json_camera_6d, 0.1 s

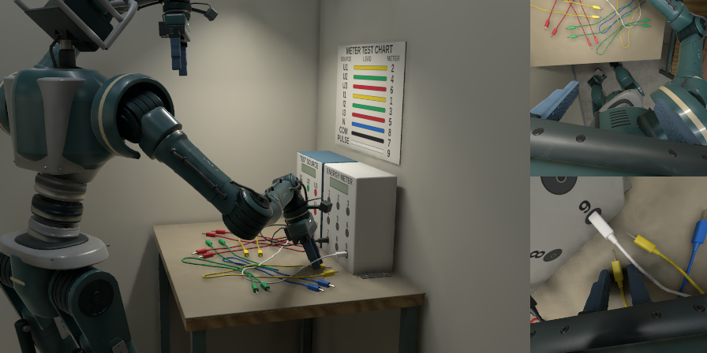R 133 220 1543, 38 92 9, -23 19 -95, 26. L -209 -267 1474, 4 100 5, 1 5 -100, 110. Base. Camera 520, 1 -98 -19
{"right": {"position": [0.133, 0.220, 1.543], "rotation": [0.896, -0.341, -0.285, -0.233, 0.187, -0.954], "gripper": 0.026}, "left": {"position": [-0.209, -0.267, 1.474], "rotation": [0.999, -0.039, 0.008, 0.010, 0.049, -0.999], "gripper": 0.110}, "base": [0.000, 0.000, 0.000]}

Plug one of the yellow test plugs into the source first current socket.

{"right": {"position": [0.134, 0.224, 1.544], "rotation": [0.895, -0.342, -0.287, -0.234, 0.188, -0.954], "gripper": 0.026}, "left": {"position": [-0.210, -0.267, 1.475], "rotation": [0.999, -0.039, 0.008, 0.010, 0.049, -0.999], "gripper": 0.110}, "base": [0.000, 0.000, 0.000]}
